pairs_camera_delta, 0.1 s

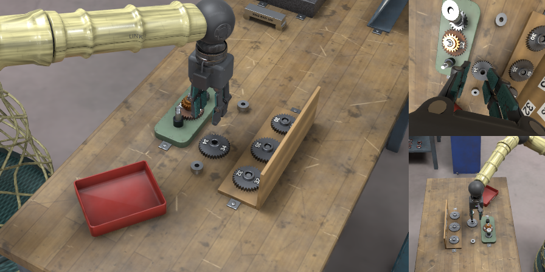R 11 -60 1368, -2 70 72, 88 36 -32, 38. Base. Camera 1042, 2 -69 -72

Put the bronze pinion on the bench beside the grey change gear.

position x=-27 y=-40 z=+26 rotation rx=-0.1 ry=-0.2 rz=+0.1 | base forward=+0 left=+0 turn_left=+0.0
